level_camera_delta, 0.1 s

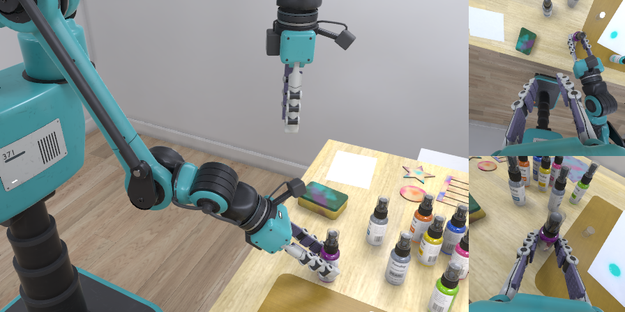R 163 576 557, 77 64 0, 1 0 -100, 32. L 99 354 693, 0 100 0, -1 0 -100, 42. Camera 1478, 0 54 84, 100 0 0

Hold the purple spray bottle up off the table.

R500496500500500500490 L503501496500499500500
